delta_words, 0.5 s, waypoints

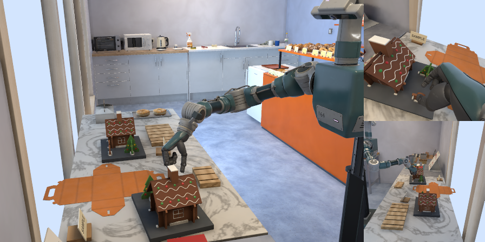R -27 520 1119, 17 90 -40, -96 7 -26, 9, tips 15 30 124, 15 64 126, 6 43 74, -10 40 66, -22 39 59. Base. Camera 630, -1 29 96, 100 2 0

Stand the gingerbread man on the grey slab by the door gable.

R right 30 up 80 tipaway 0 open 15t500490500i500510500m500500500r500500500l500500500 B500500500
